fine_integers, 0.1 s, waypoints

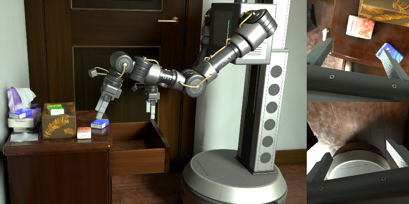R 455 -98 542, 0 0 -100, 0 -100 0, 110. L 741 337 693, 41 -1 -91, -3 -100 0, 98. Camera 801 1627 1092, -20 -94 -27, -98 20 3
45531,-9771,54199,31416,-2,-9,11000,74144,33693,69329,30696,-439,6517,9800

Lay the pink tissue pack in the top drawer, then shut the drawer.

45533,-9780,52674,31417,0,-2,11000,74118,33693,67663,30696,-437,6518,9800
